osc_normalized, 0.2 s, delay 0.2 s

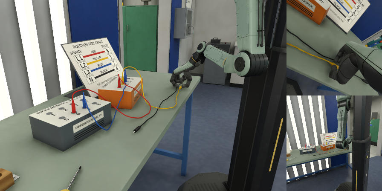R 219 -286 6, -3 -4 -100, 83 -56 0, 4, tips 22 39 128, 24 72 129, 8 53 88, -13 49 79. Base. Camera 584 905 400, -11 -93 -34, -99 12 0

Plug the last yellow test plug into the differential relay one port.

[-0.031, 0.020, -0.002, 0.000, 0.000, 0.000, 0.89, 0.000, 0.000, 0.000, 0.000, 0.000, 0.000, 0.000, 0.000, 0.000, 0.000, 0.000, 0.000, 0.000, 0.000, 0.000]
